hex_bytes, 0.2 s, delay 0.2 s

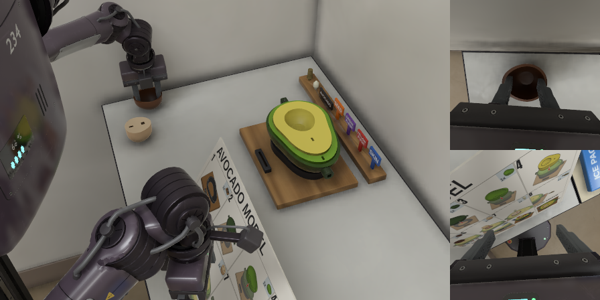R -66 718 414, 8 100 -1, -10 0 -99, 110. L -246 915 1108, -4 98 18, 97 0 24, 43. Base. Camera 955, -3 71 70, 100 5 0

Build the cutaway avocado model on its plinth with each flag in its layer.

80080080080080080000079C8E87387A98A3708828800800800
